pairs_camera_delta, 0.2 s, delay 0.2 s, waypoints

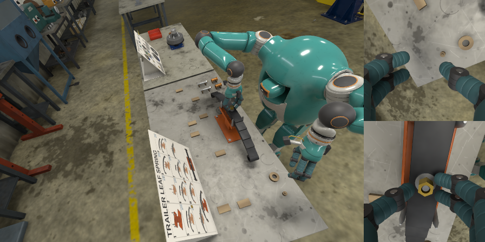R 271 -78 891, 16 62 77, 89 -43 16, 23, tips 0 -20 145, 12 19 146, -12 20 146. L 392 169 574, -5 79 62, 36 -56 75, 35, tips 0 27 146, 12 -25 147, -12 -25 147. Base. Camera 864, -17 -62 -77

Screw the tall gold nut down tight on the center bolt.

R: position x=+1 y=+0 z=-1 rotation rx=-8.5 ry=-32.6 rz=-39.7 grip=+1 thumb thumb_x=+0 thumb_y=+0 thumb_z=+0 index index_x=+0 index_y=+0 index_z=+0 middle middle_x=+0 middle_y=+0 middle_z=+0 | L: position x=-1 y=+0 z=+1 grip=-1 thumb thumb_x=+0 thumb_y=-2 thumb_z=+0 index index_x=+0 index_y=+1 index_z=+0 middle middle_x=+0 middle_y=+0 middle_z=+0 | base forward=+0 left=+1 turn_left=+0.0
